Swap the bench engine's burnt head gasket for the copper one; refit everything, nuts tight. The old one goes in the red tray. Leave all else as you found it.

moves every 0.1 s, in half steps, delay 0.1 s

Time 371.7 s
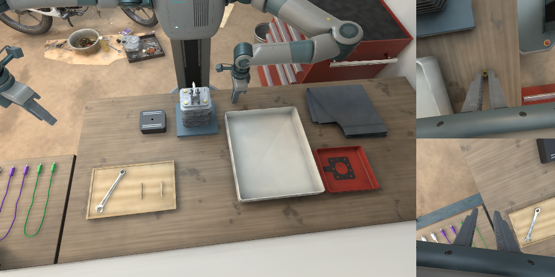C564 R374653337500600500591500459033e337596413 L537706398500600500490500599012e620625404

L483428493500474500500e483448485
L467396484500452500500e470426474
L450372478500428500500e453408465
L436360473500410500500e441400460
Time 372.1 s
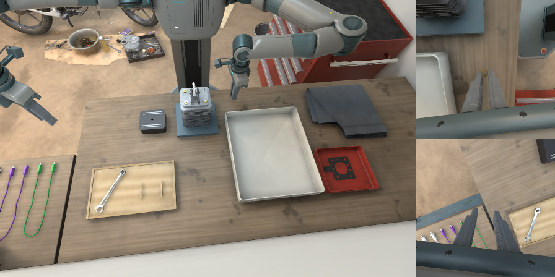C564 R374653337500600500591500459033e337596413 L534694396500600500474500596012e619619402

L429356469500400500500e433392463
L425356468500396500500e429388469
L421358466500394502500e422388476
L417364464500394502500e416390480
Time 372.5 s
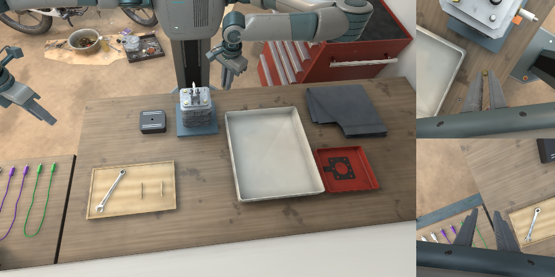C564 R374653337500600500591500459033e337596413 L522671391500600500427500568012e608601396

L409382461500396500500e408400479
L404408457498402500500e402414477
L417456464498422500500e414448476
L438502473498444500500
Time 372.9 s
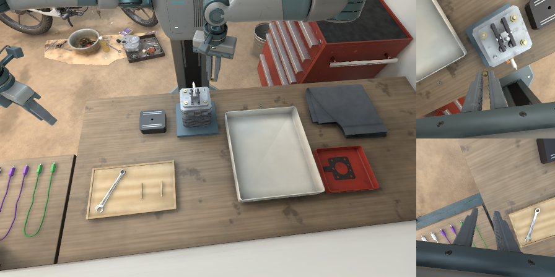C564 R374653337500600500591500459033e337596413 L508653384501600500402500518012e594584393

L467532484498468502500
L485542493
L498530500
hold
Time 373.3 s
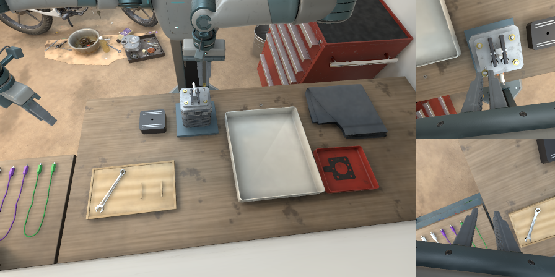C564 R374653337500600500591500459033e337596413 L501657381500600500400500499012e586582390

hold
hold
hold
L502500502
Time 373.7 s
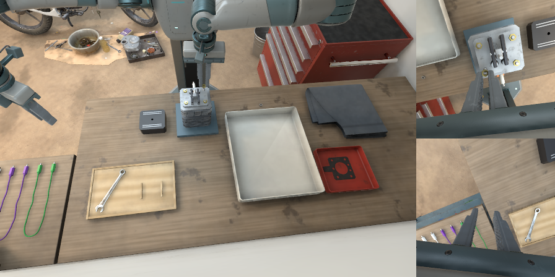C564 R373653337500600500591500459033e337596413 L501658381500600500400500499012e586583389

hold
hold
L502500502
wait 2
L502502502
L502506502
L500512502
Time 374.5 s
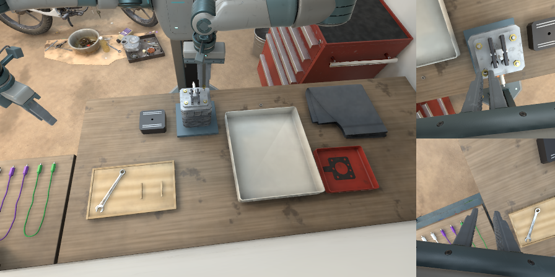C564 R374653337500600500591500459033e337596413 L501659381500600500400500499012e586584389

L500514504
L500514504
L502510502
hold
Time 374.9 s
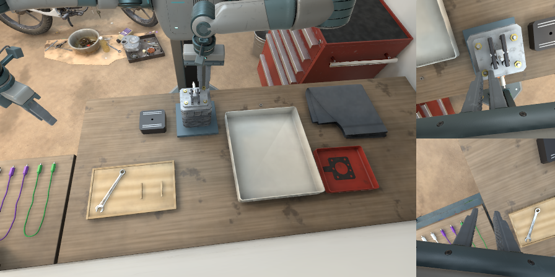C564 R374653337500600500591500459033e337596413 L501661381500600500400500499012e586585388

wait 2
L502500502
L502502502
L502504502
L502506502
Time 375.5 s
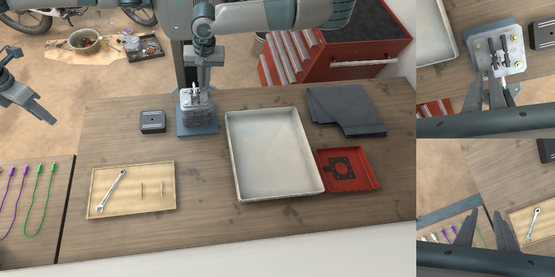C564 R374653337500600500591500459033e337596413 L501662381500600500400500499012e586586388

hold
L502502502500506500500
L504502502500540500500
L506502502500580500500
